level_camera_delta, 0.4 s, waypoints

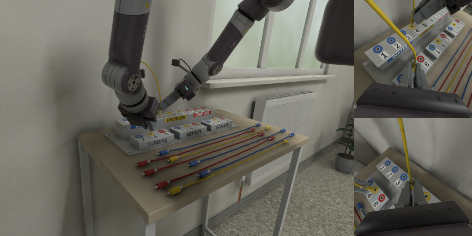R -36 194 774, -71 70 1, 2 1 100, 11. L -70 218 617, 20 71 68, 96 0 -28, 11. Base. Camera 284, 2 30 95, 100 -6 0

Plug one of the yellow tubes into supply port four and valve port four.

R504521498500500499489 L500511500501500500489 B500500500
